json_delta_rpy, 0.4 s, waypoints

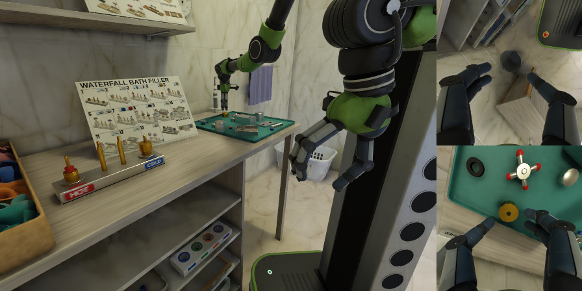R 295 -757 66, 0 3 -100, 17 98 3, 49, tips 0 -34 145, 12 33 147, -12 33 147. L 209 219 133, 38 0 -93, -93 0 -38, 60, tips 0 39 145, 12 -38 146, -12 -38 146. Base. Camera 393 521 314, -4 -93 -36, -100 5 -2

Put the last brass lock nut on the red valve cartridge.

{"right": {"position": {"x": -0.4, "y": -0.1, "z": -39.5}, "rotation": {"roll": 0.6, "pitch": -0.5, "yaw": 0.0}, "thumb": {"thumb_x": 0.0, "thumb_y": 0.6, "thumb_z": -0.2}, "index": {"index_x": 0.0, "index_y": 0.1, "index_z": 0.0}, "middle": {"middle_x": 0.0, "middle_y": 0.2, "middle_z": 0.0}}, "left": {"position": {"x": 0.0, "y": 0.1, "z": 0.0}, "grip": 0.48, "thumb": {"thumb_x": 0.0, "thumb_y": 0.4, "thumb_z": -0.1}, "index": {"index_x": 0.0, "index_y": -0.8, "index_z": 0.0}, "middle": {"middle_x": 0.0, "middle_y": -0.8, "middle_z": 0.0}}}
